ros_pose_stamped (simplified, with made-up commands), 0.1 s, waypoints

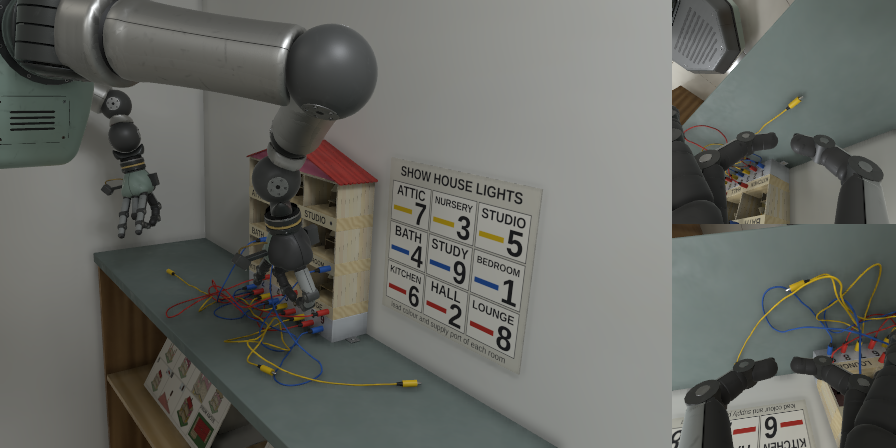R 417 -259 142, 24 6 -97, 9 99 8, 12, tips 0 -15 129, 23 102 129, 0 14 130, -23 101 131. L 427 387 130, 16 -20 -96, 75 66 -1, 12, tips 0 16 129, 23 -102 129, 0 -14 131, -23 -103 129. Base. Camera -169 -1054 542, 62 74 -25, 77 -63 4
right_pose: {position: {x: 0.4172, y: -0.2585, z: 0.1425}, orientation: {x: 0.048, y: 0.991, z: 0.035, w: 0.120}}
right_gripper: {position: 0.0117}
right_thumb: {thumb_x: 0.0000, thumb_y: -0.0154, thumb_z: 0.1287}
right_index: {index_x: 0.0230, index_y: 0.1025, index_z: 0.1291}
right_middle: {middle_x: 0.0000, middle_y: 0.0140, middle_z: 0.1304}
right_ring: {ring_x: -0.0230, ring_y: 0.1008, ring_z: 0.1308}
left_pose: {position: {x: 0.4266, y: 0.3870, z: 0.1305}, orientation: {x: 0.410, y: 0.902, z: -0.060, w: 0.118}}
left_gripper: {position: 0.0117}
left_thumb: {thumb_x: 0.0000, thumb_y: 0.0158, thumb_z: 0.1291}
left_index: {index_x: 0.0230, index_y: -0.1023, index_z: 0.1293}
left_middle: {middle_x: 0.0000, middle_y: -0.0136, middle_z: 0.1310}
left_ring: {ring_x: -0.0230, ring_y: -0.1027, ring_z: 0.1291}
base: {forward: 0.0000, left: 0.0000, turn_left: 0.000}

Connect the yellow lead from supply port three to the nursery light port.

right_pose: {position: {x: 0.4584, y: -0.3280, z: 0.0923}, orientation: {x: 0.158, y: 0.979, z: 0.008, w: 0.128}}
right_gripper: {position: 0.0124}
right_thumb: {thumb_x: 0.0000, thumb_y: -0.0155, thumb_z: 0.1287}
right_index: {index_x: 0.0230, index_y: 0.1026, index_z: 0.1290}
right_middle: {middle_x: 0.0000, middle_y: 0.0140, middle_z: 0.1305}
right_ring: {ring_x: -0.0230, ring_y: 0.1023, ring_z: 0.1294}
left_pose: {position: {x: 0.4271, y: 0.3874, z: 0.1301}, orientation: {x: 0.408, y: 0.904, z: -0.060, w: 0.117}}
left_gripper: {position: 0.0120}
left_thumb: {thumb_x: 0.0000, thumb_y: 0.0162, thumb_z: 0.1291}
left_index: {index_x: 0.0230, index_y: -0.1021, index_z: 0.1295}
left_middle: {middle_x: 0.0000, middle_y: -0.0135, middle_z: 0.1309}
left_ring: {ring_x: -0.0230, ring_y: -0.1011, ring_z: 0.1299}
base: {forward: 0.0000, left: 0.0001, turn_left: 0.000}
